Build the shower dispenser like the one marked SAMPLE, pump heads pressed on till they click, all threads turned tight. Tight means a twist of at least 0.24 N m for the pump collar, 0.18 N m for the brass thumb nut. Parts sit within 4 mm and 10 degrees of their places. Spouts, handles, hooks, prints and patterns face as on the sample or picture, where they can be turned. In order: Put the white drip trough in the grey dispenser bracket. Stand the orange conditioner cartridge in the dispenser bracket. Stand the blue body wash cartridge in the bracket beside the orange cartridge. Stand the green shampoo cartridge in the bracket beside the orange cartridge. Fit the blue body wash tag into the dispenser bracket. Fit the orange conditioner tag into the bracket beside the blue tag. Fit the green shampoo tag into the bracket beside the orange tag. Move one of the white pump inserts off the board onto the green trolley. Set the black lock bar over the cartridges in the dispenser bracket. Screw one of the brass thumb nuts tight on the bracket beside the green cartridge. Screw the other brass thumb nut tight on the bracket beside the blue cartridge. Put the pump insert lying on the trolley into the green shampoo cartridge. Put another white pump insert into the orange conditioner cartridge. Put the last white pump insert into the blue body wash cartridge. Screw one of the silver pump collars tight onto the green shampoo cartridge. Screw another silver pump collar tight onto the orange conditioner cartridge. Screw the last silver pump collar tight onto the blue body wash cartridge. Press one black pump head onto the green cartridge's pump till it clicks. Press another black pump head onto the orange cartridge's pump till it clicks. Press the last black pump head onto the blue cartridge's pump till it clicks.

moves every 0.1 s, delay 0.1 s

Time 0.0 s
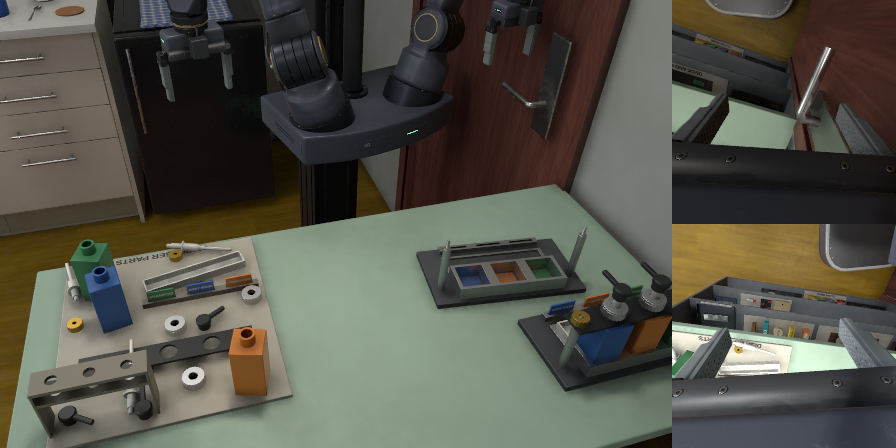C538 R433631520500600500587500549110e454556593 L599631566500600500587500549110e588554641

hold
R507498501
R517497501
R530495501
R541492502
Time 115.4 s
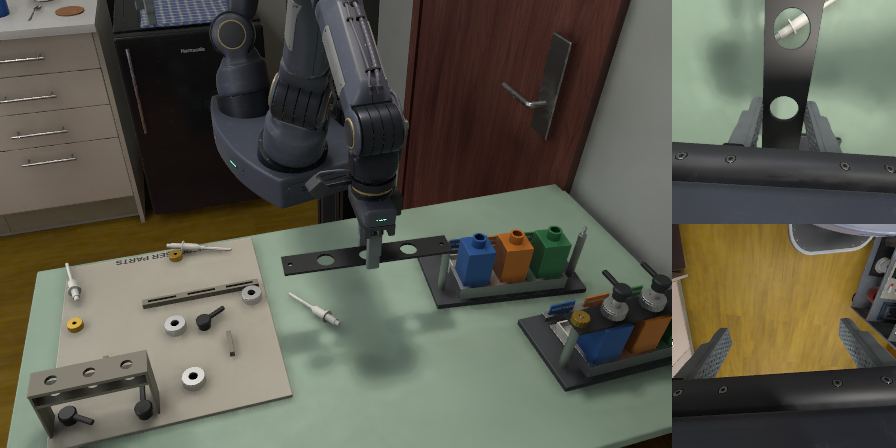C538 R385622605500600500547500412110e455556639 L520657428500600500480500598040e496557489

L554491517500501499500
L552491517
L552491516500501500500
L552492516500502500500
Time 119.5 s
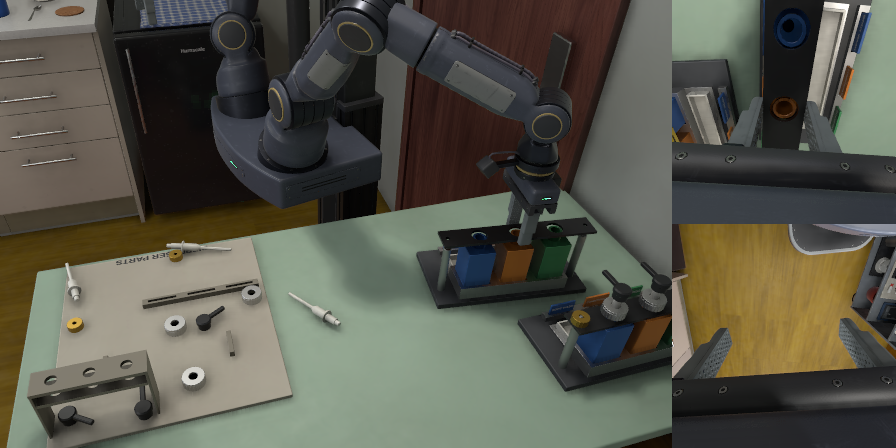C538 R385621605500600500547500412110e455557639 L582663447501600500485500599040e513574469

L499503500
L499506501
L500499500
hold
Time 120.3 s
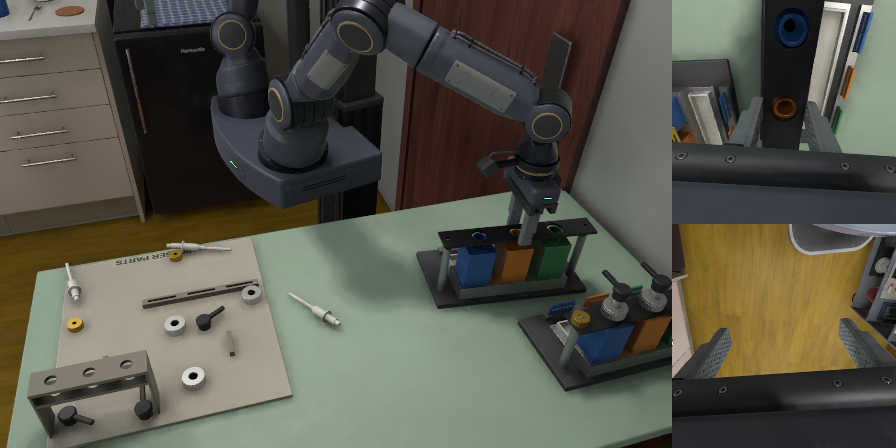C538 R385621605500600500547500412110e455557639 L582663447501600499485501599040e513574470

hold
L499500501
L499500502501500500500
L499502502
L499504501
L500499501
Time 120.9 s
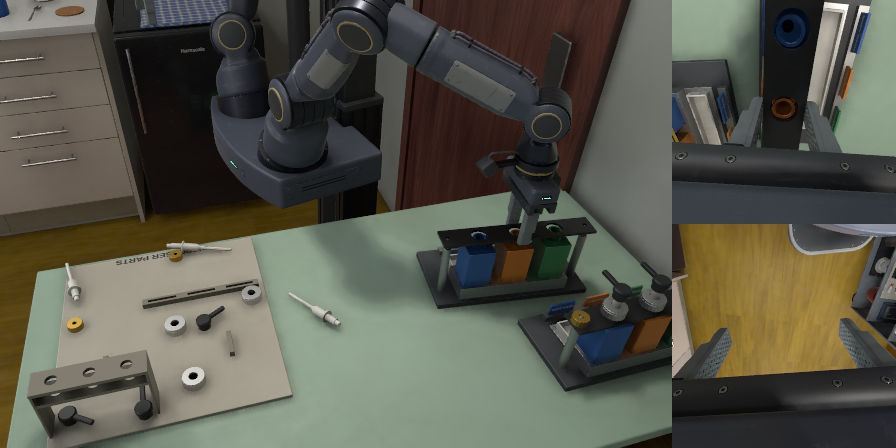C538 R385622605500600500547500412110e455557639 L582663447501600500485500599040e513574470

hold
hold
L499499500
hold
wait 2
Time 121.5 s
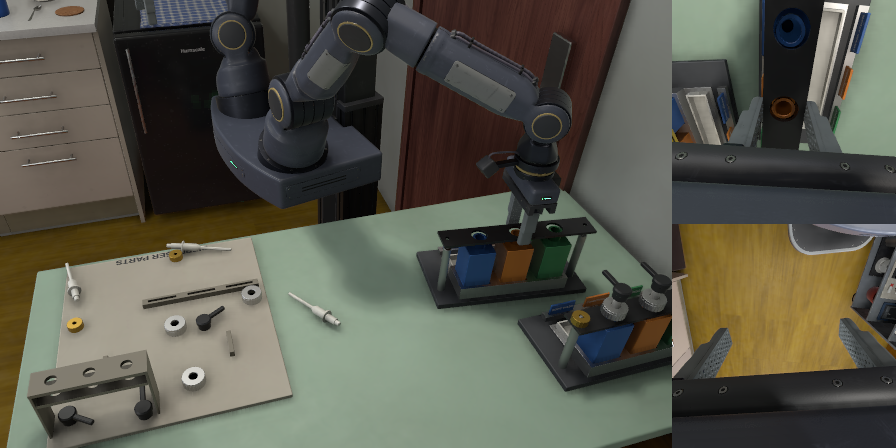C538 R385621605500600500547500412110e455557639 L582663447500600500485500599040e513574469

hold
L500500500499499500500
L500501499
L500503500
L499506500
L500499500
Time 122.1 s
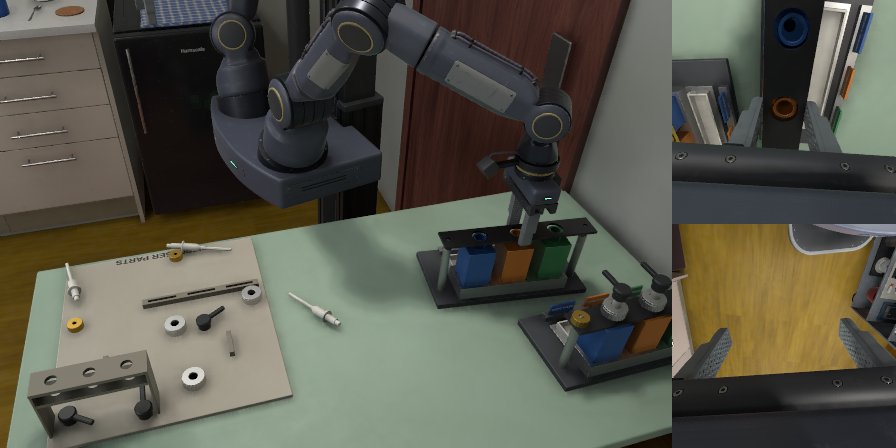C538 R385622605500600500547500412110e455557639 L582663447500600499484501599040e513574469

L499495500
hold
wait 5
L500500501500501500500
L500501501
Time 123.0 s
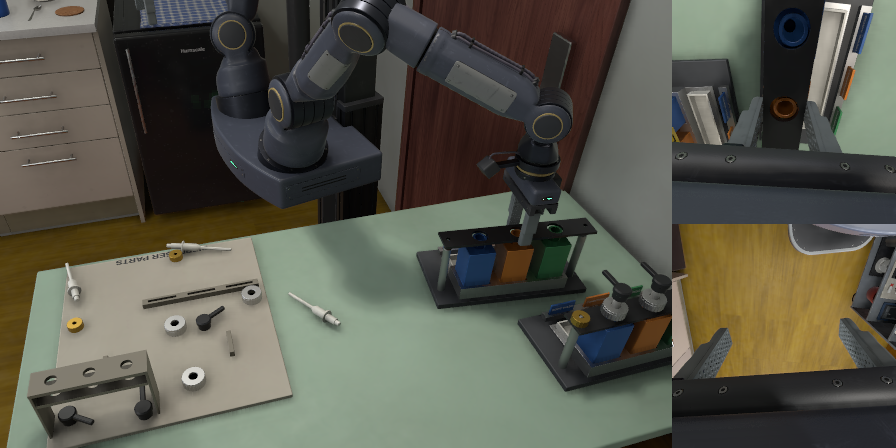C538 R385621605500600500547500412110e455557639 L582663447500600500484500599040e513574469

L500503501
L500504501
L500505501
L499504501
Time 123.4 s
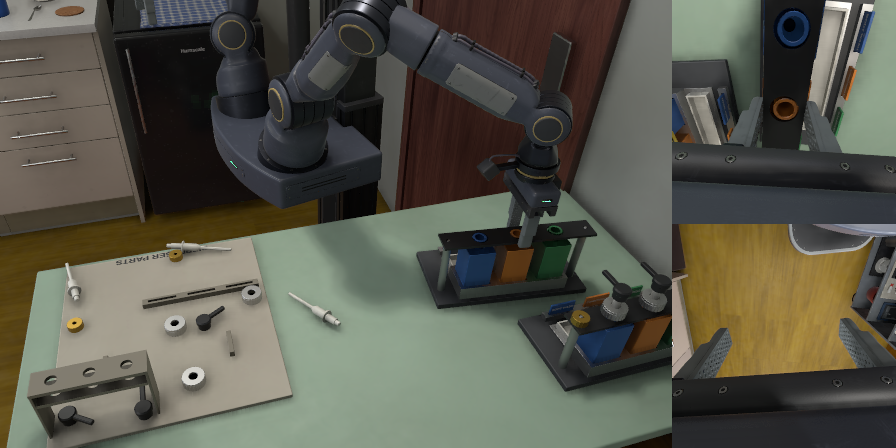C538 R385621605500600500547500412110e455557639 L582665447500600500485500599040e514575469

L499504501
L499504501
L500505501
L500503501
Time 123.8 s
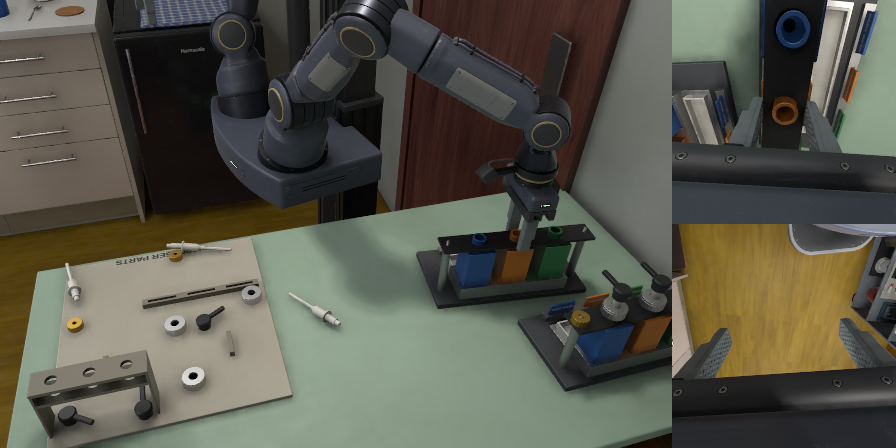C538 R385621605500600500547500412110e455557639 L582667447500600500485500599040e514576468

L500499501
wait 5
L500499500500500500511
hold
hold
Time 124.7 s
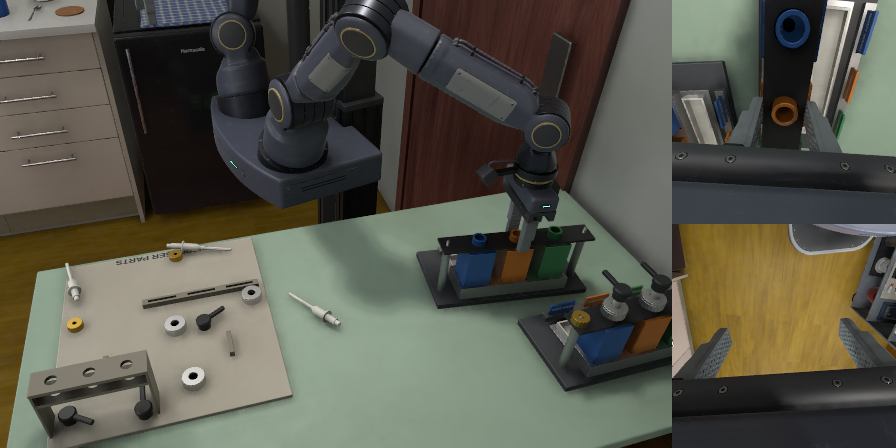C538 R385621605500600500547500412110e455557639 L582667447500600500485500599040e514576468

L499499501
hold
hold
L499497501
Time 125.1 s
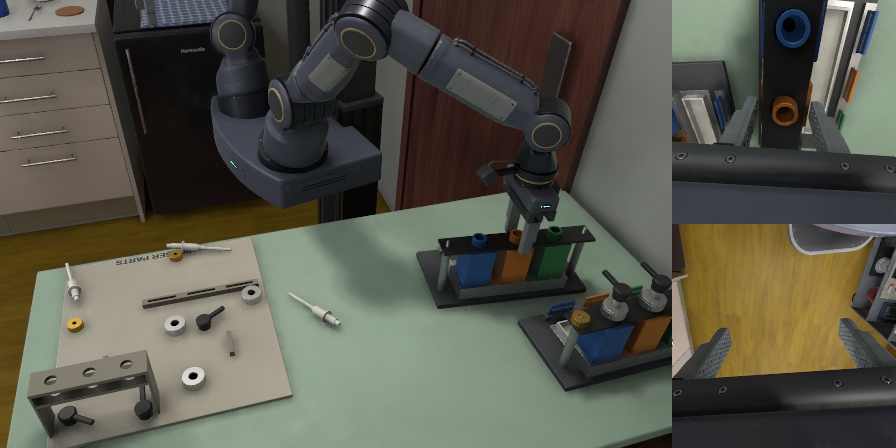C538 R385621605500600500547500412110e455557639 L582667447500600500485500599051e514576468

L495488500
L487480499
L471476496500502499500
L456478494500504500494
